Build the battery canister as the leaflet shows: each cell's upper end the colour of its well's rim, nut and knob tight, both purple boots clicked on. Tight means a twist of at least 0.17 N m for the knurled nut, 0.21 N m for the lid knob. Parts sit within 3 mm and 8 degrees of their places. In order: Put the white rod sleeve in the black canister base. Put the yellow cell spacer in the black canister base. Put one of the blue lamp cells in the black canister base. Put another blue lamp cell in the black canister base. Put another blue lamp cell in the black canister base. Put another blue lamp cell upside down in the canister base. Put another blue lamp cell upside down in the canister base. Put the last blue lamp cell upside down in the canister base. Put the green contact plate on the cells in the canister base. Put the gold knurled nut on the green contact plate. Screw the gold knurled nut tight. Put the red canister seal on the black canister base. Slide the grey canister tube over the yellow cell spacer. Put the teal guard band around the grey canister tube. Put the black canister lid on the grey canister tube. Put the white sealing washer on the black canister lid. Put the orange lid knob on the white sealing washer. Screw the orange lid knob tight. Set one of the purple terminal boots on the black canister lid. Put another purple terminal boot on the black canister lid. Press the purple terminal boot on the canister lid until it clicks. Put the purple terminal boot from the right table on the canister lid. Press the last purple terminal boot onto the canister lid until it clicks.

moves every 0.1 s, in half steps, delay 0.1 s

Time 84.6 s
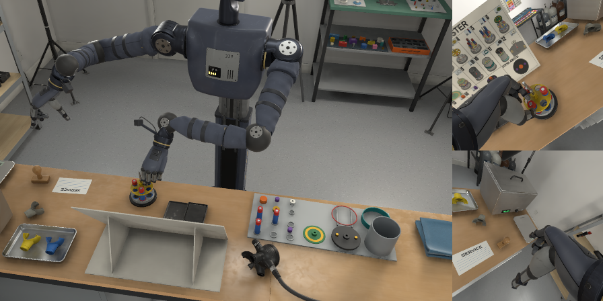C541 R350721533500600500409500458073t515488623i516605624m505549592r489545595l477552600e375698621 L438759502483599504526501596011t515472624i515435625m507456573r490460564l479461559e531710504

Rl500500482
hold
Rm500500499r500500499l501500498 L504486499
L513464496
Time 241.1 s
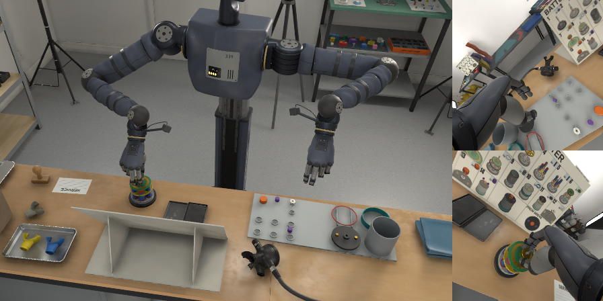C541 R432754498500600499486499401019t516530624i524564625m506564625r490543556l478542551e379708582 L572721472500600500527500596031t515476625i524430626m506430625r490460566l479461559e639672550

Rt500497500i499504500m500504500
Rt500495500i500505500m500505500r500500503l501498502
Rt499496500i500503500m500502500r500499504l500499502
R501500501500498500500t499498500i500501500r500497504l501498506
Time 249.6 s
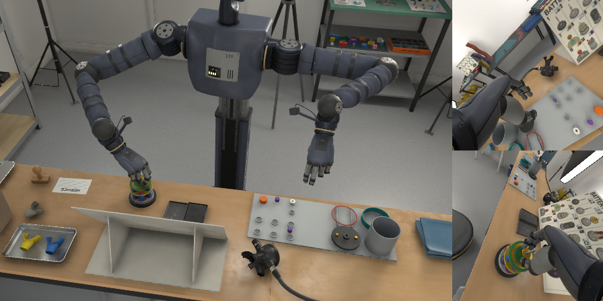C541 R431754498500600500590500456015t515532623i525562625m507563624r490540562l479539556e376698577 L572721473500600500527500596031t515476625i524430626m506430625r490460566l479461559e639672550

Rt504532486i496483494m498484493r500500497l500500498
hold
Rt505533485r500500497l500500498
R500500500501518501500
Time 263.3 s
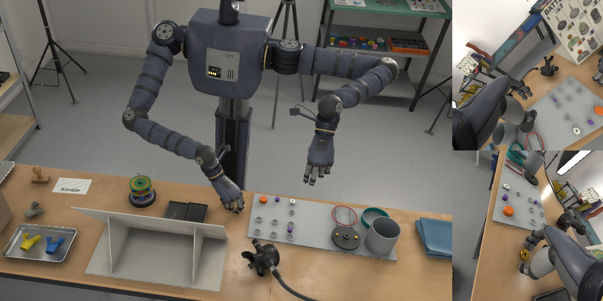C541 R512776487500600500581500441036t514520624i523573625m506570625r490541562l478540556e424722542 L572721472500600500527500596031t515476625i524430626m506430625r490460566l479461559e639672550

Rt501515498i500494499m500494498r500500501l501500500
Rt502522495i499490498m500491497r500500497l501500497
Rt500498501i501500501m500503501r500500501l500500501
Rt499490502i501503501l500500502
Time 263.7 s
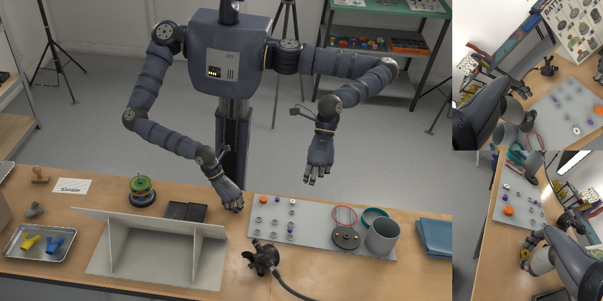C541 R512776487500600500581500441019t516532623i523567624m506566624r490540564l479539557e424722542 L572721472500600500527500596031t515476625i524430626m506430625r490460566l479461559e639672550

Rt499488502i501505501m500506502r500500502l500500502
R500498500t499491501m500502501r500500501l500500501
R500480500t500493501i500501500
R500460500t500498500i500499500m500500499
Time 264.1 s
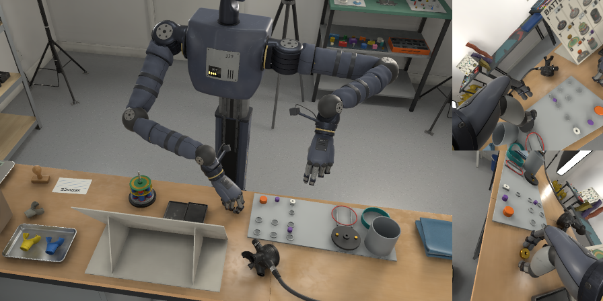C541 R512775487500600500581500441034t515522625i524571625m506571626r490540566l479539559e424722542 L572721472500600500527500596031t515476625i524430626m506430625r490460566l479461559e639672550

R501452501t500502499m500499499
R501458501t500504499
R501474499
hold
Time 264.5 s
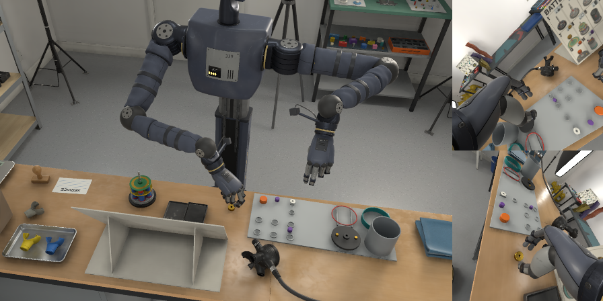C541 R513766487500600500581500441034t515522624i524570625m506570625r490540566l478539560e423719540 L572721472500600500527500596031t515476625i524430626m506430625r490460566l479461559e639672550

hold
hold
Rt500499501i499502501
Rt500492502i498511502m499492496
Rt500480502i497521502m499481479
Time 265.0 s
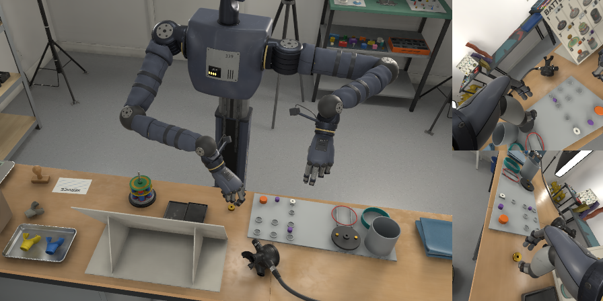C541 R513765487500600500581500441033t515522625i523572626m506570625r490540566l478539560e423719540 L572721472500600500527500596031t515476625i524430626m506430625r490460566l479461559e639672550

Rt501474500i494528499m500474460
Rt501474497i495524496m500483458
Rt500483497i494514496m501495475
Ri497506498m501498491
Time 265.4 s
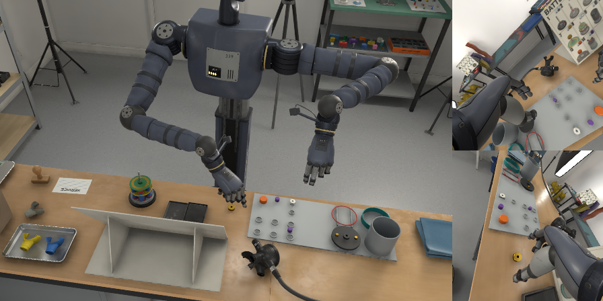C541 R513765487500600500581500441063t515494625i518601626m506544582r490540566l478539560e423719540 L572721472500600500527500596031t515476625i524430626m506430625r490460566l479461559e639672550

Rm500500495
hold
R500502503496500504500t500508501i500491501
R501504504487500509500t500516501i500489502
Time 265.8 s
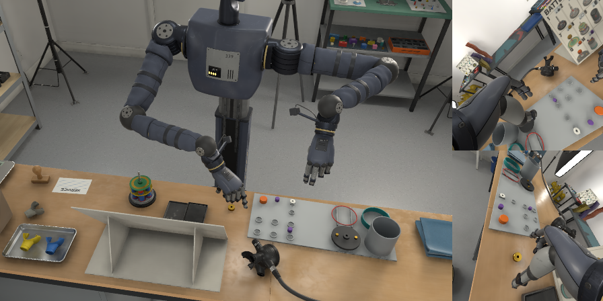C541 R513765487500600499581500441071t515489623i515605624m506544574r490540566l478539560e423719540 L572721472500600500527500596031t515476625i524430626m506430625r490460566l479461559e639672550

R504508504479500516500t500515501i500486501
R504510504475500520500t500512500i500487500
R504510504472500520500t500512500i500488500
R504510504471500521500t500514500i500488500
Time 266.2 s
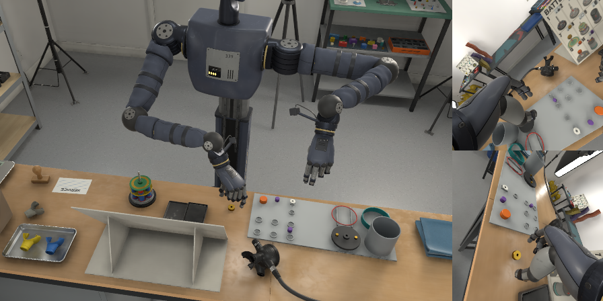C541 R513767487487598483581500441044t515506624i515587625m506544574r490540566l478539560e425720540 L572721472500600500527500596031t515476625i524430626m506430625r490460566l479461559e639672550

R504510504471500521500t500512500i500488500
R504512504471500521500t500510500i500488500
R503514506471500521500t500501500i500497500
R504512504471498521500t501508499i501491499m500500498r500500498l500500498e521508500
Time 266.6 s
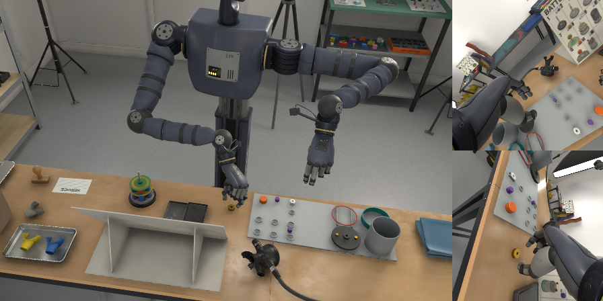C541 R513770487472588462581500441023t515520625i515573625m506544574r490540566l478539560e429723541 L572721472500600500527500596031t515476625i524430626m506430625r490460566l479461559e639672550

R504512504471498521500t500502500i499498500m501500500r499500500l501500500e523508498
R503514503472500520500t500506499i500493499r500500499e524512503
R503512503475500517500t499499500i499501500r500500501l500500501
R503510503478500517500t500499500m500500501
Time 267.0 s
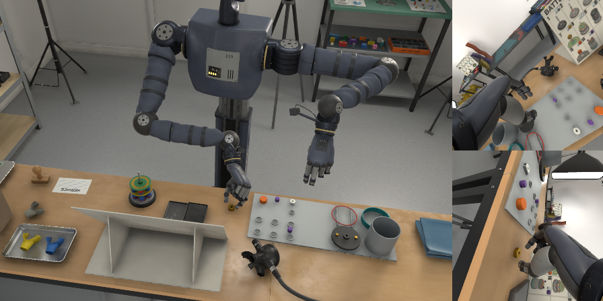C541 R514772487460573444581500442016t515524624i515568625m507544574r490540565l479539559e434725541 L572721472500600500527500596031t515476625i524430626m506430625r490460566l479461559e639672550

R503506503485500511500
hold
R499500501499500501500
hold
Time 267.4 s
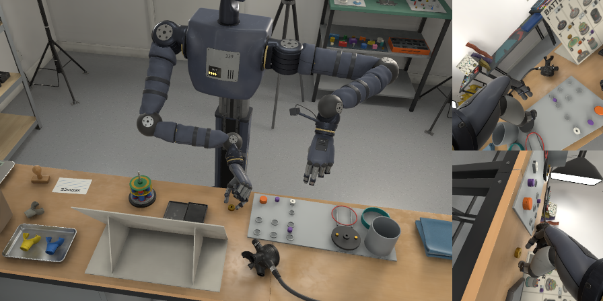C541 R514772488455565438581500442018t515523624i515570625m507544574r490540566l478539560e437727542 L572721472500600500527500596031t515476625i524430626m506430625r490460566l479461559e639672550

hold
hold
R500508500
R500514500
R500514500
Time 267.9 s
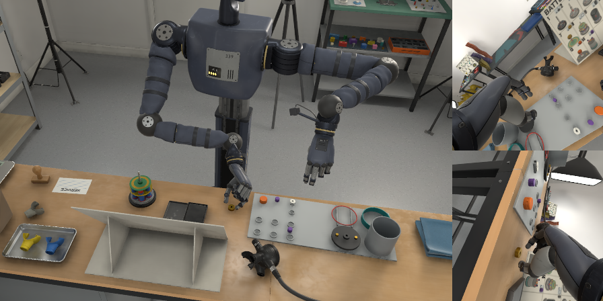C541 R514773488455564438581500442019t515523624i515570625m507544574r490540566l478539560e437727542 L572721472500600500527500596031t515476625i524430626m506430625r490460566l479461559e639672550

R500512500t500504500i500497500
R500510500i500496500
R500506500t500504500
Rt500504500i500496500
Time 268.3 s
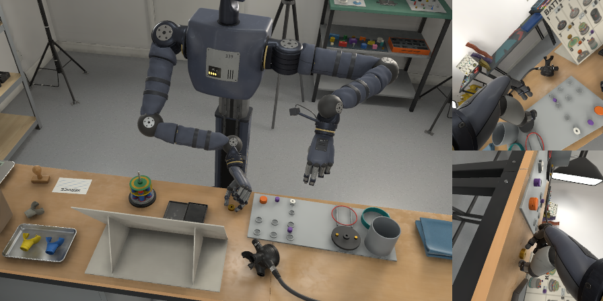C541 R514776488455564438581500442015t515526624i515568625m507544574r490540566l478539560e437728543 L572721472500600500527500596031t515476625i524430626m506430625r490460566l479461559e639672550

Rt500504500i500496500
Rt500504500i500496500
Rt500501500i500499500
Rt501506498i501494498m500500499r500500499l501500499
Rt502511497i502490497m500500497r500500497l501500497
Rt501507498i501493498
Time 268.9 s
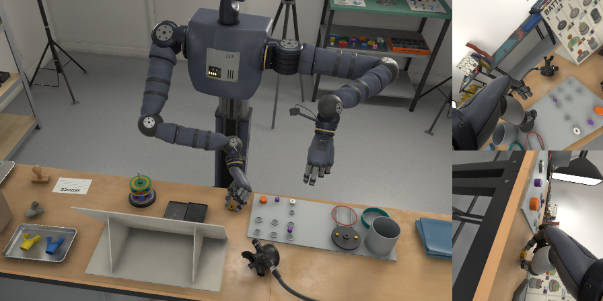C541 R514776488455564438581500442010t515529624i515564625m507544574r490540565l479539559e437728543 L572721472500600500527500596031t515476625i524430626m506430625r490460566l479461559e639672550

Rt501505499i501495499m500500497r500500497l501500497
Rt500505499m500500497r500500497l500500498
Rm500500497l500500498
R500500500501500499500m500500497r500500497l500501498
